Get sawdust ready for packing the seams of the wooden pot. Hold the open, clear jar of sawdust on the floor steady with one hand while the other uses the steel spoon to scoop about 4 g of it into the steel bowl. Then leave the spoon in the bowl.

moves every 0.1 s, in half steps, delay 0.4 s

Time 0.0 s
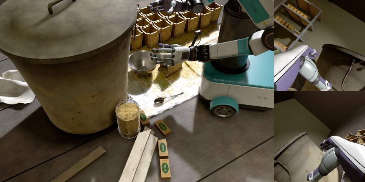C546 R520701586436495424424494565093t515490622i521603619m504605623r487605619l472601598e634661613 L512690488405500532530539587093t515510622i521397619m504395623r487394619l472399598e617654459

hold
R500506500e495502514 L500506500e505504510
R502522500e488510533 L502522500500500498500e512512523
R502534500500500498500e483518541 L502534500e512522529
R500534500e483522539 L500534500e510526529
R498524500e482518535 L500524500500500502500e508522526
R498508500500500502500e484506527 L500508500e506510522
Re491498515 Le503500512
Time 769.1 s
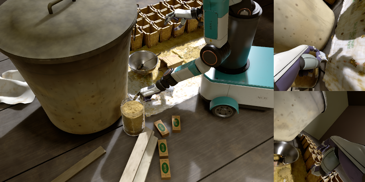C546 R537740605443582507419443511056t515512622i523583623m507583623r491532578l482532570e597656655 L496792499479592467598518489000t533422595i529390616m505471575r492474569l481472564e571689478

L484516503500500502500
R500500500 L480524505
L482526505
L484524503
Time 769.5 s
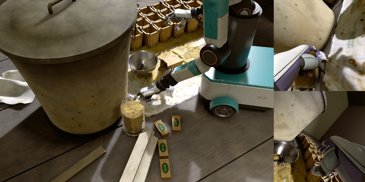C546 R537740605443582507419443511056t515512622i523583623m507583623r491532578l482532570e597656655 L496793499479592467598518489000t533422595i529390616m505471575r492474569l481472564e571689479

L486522501500500502500
L490520499
L492518497
L496510496502496498500
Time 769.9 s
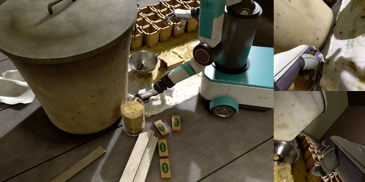C546 R537740605443582507419443511056t515512622i523583623m507583623r491532578l482532570e597656654 L493797500479592467598519489000t533422595i529390616m505471575r492474569l481472564e563690483

L500502496504488494500
L506498496505482492500
L508494497507476489500
L508492497507474489500
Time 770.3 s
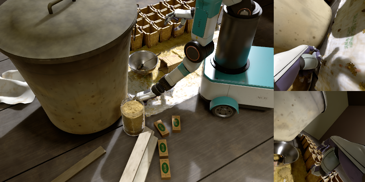C546 R537740605443582507419443511056t515512622i523583623m507583623r491532578l482532570e597656654 L490802500478592467597520489000t533422595i529390616m505471575r492474569l481472564e555691488

L508492497507476489500
L508496497505482492500
L504496498504488494500
L504492504
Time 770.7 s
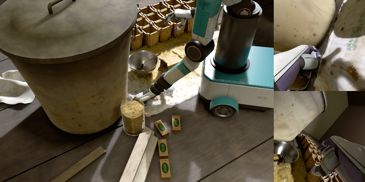C546 R537740605443582507419443511056t515512622i523583623m507583623r491532578l482532570e597656654 L491802499487594468599514502000t533422595i529390616m505471575r492474569l481472564e557691489

L507486512500502500500
L511478513500508500500
L517470511504510500500
L521464509504510502500e545494459
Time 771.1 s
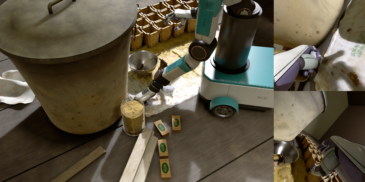C546 R537740605443582507419443511056t515512622i523583623m507583623r491532578l482532570e597656654 L493801499498596471598507517000t533422595i529390616m505471575r492474569l481472564e560691491

L523464508504512502500e536492447
L523464508506512502500e530488446
L523464508506510502500e524486446
L519470507504508500500e517488457
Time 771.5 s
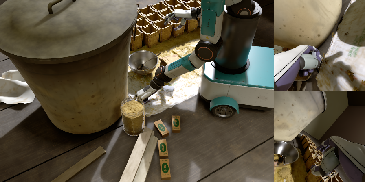C546 R537740605443582507419443511056t515512622i523583623m507583623r491532578l482532570e597656654 L496797501498596473599506513000t533422595i529390616m505471575r492474569l481472564e568690488

L514478505504508500500
L508486503
hold
hold
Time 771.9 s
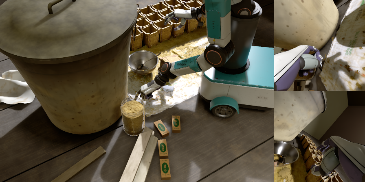C546 R537740606443582507419443511056t515512622i523583623m507583623r491532578l482532570e597656654 L500788503494597477600507505000t533422595i529390616m505471575r492474569l481472564e575688477

hold
hold
hold
hold
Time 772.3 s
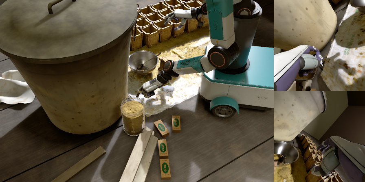C546 R537740605443582507419443511056t515512622i523583623m507583623r491532578l482532570e597656654 L503785504493597479600507501000t533422595i529390616m505471575r492474569l481472564e577687473

hold
hold
L503504486494502498500
L506512470486504499500
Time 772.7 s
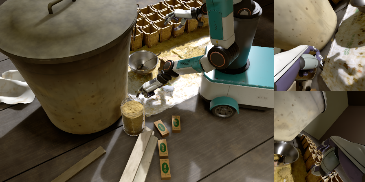C546 R537740605443582507419443511056t515512622i523583623m507583623r491532578l482532570e597656654 L503786504493597479600507502000t533422595i529390616m505471575r492474569l481472564e577687473

L509516461482504499500
L509516461482504499500
L509516459482504499500
L509516459482504499500
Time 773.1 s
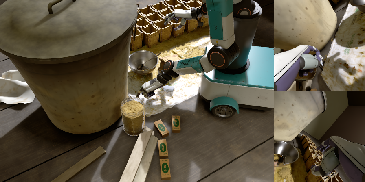C546 R537740605443582507419443511056t515512622i523583623m507583623r491532578l482532570e597656654 L503786504494597478600507501000t533422595i529390616m505471575r492474569l481472564e577687472

L510518465484504499500
L506522473488504499500
L503522484
L499522490
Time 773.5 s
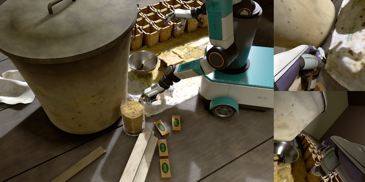C546 R537740605443582507419443511056t515512622i523583623m507583623r491532578l482532570e597656654 L505790494493593464600506497000t533422595i529390616m505471575r492474569l481472564e576687472

L500522494
L500522496
L498518500502500500500
L500516502504500500500
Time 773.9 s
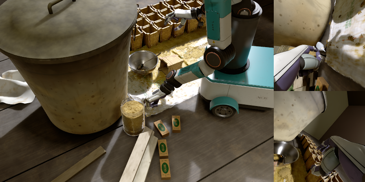C546 R537740605443582507419443511056t515512622i523583623m507583623r491532578l482532570e597656654 L506793488493590456600505494000t533422595i529390616m505471575r492474569l481472564e573688473

L501508508506500500500
L501502512506500500500
L501500514508500499500
L499500514508500499500
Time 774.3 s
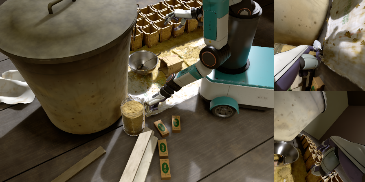C546 R537740605443582507419443511056t515512622i523583623m507583623r491532578l482532570e597656654 L506799486493590457600505494000t533422595i529390616m505471575r492474569l481472564e569689475

L499500512508500499500
L497500514510500499500
L497500512510500499500
L495500512508500499500
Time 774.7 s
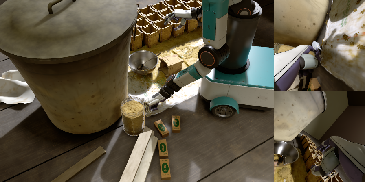C546 R537740605443582507419443511056t515512622i523583623m507583623r491532578l482532570e597656654 L506800489493592461600505494000t533422595i529390616m505471575r492474569l481472564e569689476

L495500512508500499500
L493500515510500499500
L493500513510500499500
L495498508508500501500
